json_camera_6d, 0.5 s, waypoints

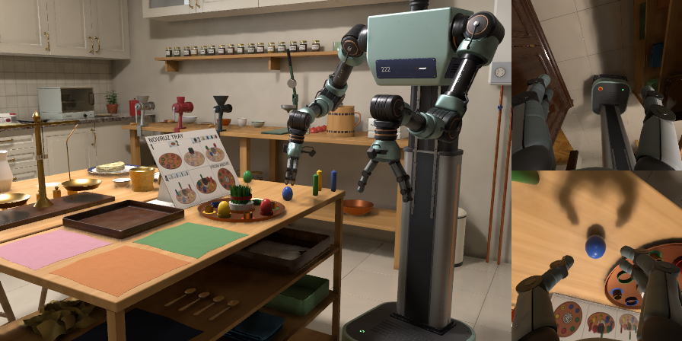R 135 33 1946, -15 97 18, -7 17 -98, 68, tips 0 -43 146, 12 42 146, -12 42 147. L 356 60 1375, 0 98 18, -69 -13 72, 126, tips 0 75 145, 12 -74 147, -12 -74 147. Base. Camera 1226, 0 -98 -18
{"right": {"position": [0.135, 0.033, 1.946], "rotation": [0.987, 0.157, -0.041, -0.068, 0.172, -0.983], "gripper": 0.068, "thumb": [0.000, -0.043, 0.146], "index": [0.012, 0.042, 0.146], "middle": [-0.012, 0.042, 0.147]}, "left": {"position": [0.356, 0.060, 1.375], "rotation": [-0.727, 0.126, -0.675, -0.687, -0.127, 0.716], "gripper": 0.126, "thumb": [0.000, 0.075, 0.145], "index": [0.012, -0.074, 0.147], "middle": [-0.012, -0.074, 0.147]}, "base": [0.000, 0.000, 0.000]}

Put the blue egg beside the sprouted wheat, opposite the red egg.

{"right": {"position": [0.128, 0.083, 1.956], "rotation": [0.987, 0.155, -0.039, -0.068, 0.181, -0.981], "gripper": 0.061, "thumb": [0.000, -0.039, 0.146], "index": [0.012, 0.039, 0.146], "middle": [-0.012, 0.039, 0.147]}, "left": {"position": [0.356, 0.059, 1.375], "rotation": [-0.727, 0.126, -0.675, -0.687, -0.128, 0.715], "gripper": 0.126, "thumb": [0.000, 0.075, 0.145], "index": [0.012, -0.074, 0.147], "middle": [-0.012, -0.074, 0.147]}, "base": [0.000, 0.000, 0.000]}
